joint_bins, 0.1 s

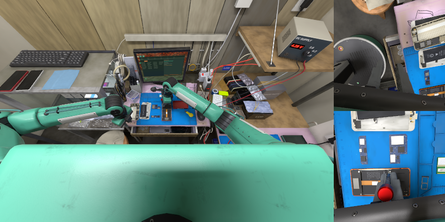R joints 42 10 -58 77 -130 85 133, 575 28 67, -5 23 -97, 99 14 -2, 6. L joints 51 57 -83 127 57 -82 -44, 394 238 135, 0 0 -100, 91 -42 0, 26. Torso joints 741. Base. Head 0 60. Camera 121 2 765, 50 0 -87, 0 -100 0

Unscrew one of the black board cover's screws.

131 128 125 123 134 128 108 0 128 128 128 128 128 128 128 60 128 128 128 128 128 128
